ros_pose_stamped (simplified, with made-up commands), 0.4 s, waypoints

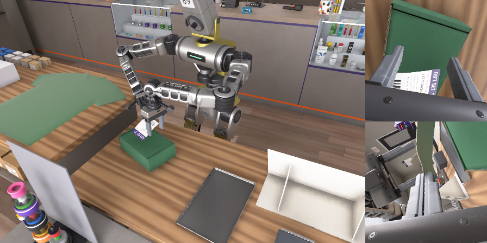R 415 -53 176, 47 87 -16, -22 -6 -97, 0. L 469 59 181, 6 0 -100, 100 0 6, 62. Base. Camera 1058 804 892, -58 -57 -58, -67 74 -4
right_pose: {position: {x: 0.4147, y: -0.0531, z: 0.1760}, orientation: {x: -0.721, y: 0.247, z: -0.105, w: 0.639}}
right_gripper: {position: 0.0000}
left_pose: {position: {x: 0.4693, y: 0.0593, z: 0.1809}, orientation: {x: 0.708, y: 0.705, z: 0.019, w: 0.021}}
left_gripper: {position: 0.0616}
base: {forward: 0.0000, left: 0.0000, turn_left: 0.000}

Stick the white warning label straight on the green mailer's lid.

right_pose: {position: {x: 0.4146, y: -0.0528, z: 0.1762}, orientation: {x: -0.721, y: 0.247, z: -0.106, w: 0.639}}
left_pose: {position: {x: 0.4689, y: 0.0605, z: 0.1809}, orientation: {x: 0.708, y: 0.705, z: 0.019, w: 0.023}}
base: {forward: 0.0196, left: -0.0002, turn_left: -0.085}
